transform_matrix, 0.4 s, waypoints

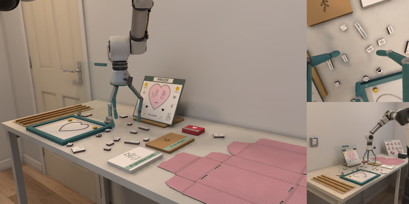R 213 -520 67, -1 2 -100, 9 100 2, 113, tips 0 -62 199, 55 31 199, -55 32 200. Base. Camera -866 -534 394, 97 -10 -23, -11 -99 -4
matrix: -0.996 0.093 -0.007 0.213 0.092 0.996 0.018 -0.520 0.009 0.018 -1.000 0.067; gripper: 0.113; thumb: 0.000 -0.062 0.199; index: 0.055 0.031 0.199; middle: -0.055 0.032 0.200
base: 0.000 0.000 0.000

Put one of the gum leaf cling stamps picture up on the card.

matrix: -0.966 0.198 -0.169 0.312 0.173 0.973 0.152 -0.556 0.194 0.118 -0.974 0.059; gripper: 0.077; thumb: 0.000 -0.042 0.199; index: 0.037 0.022 0.199; middle: -0.039 0.022 0.200
